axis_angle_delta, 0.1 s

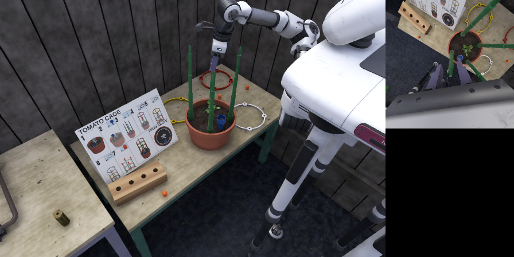R 607 50 557, 13 13 -98, 70 -72 0, 34. Base. Camera -2 678 1153, 51 -43 -74, -65 -76 0

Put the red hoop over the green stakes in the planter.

position: -0.2 0.3 4.6; rotation: 0.00 0.00 1.00 1.0
base: 0.0 0.0 0.0
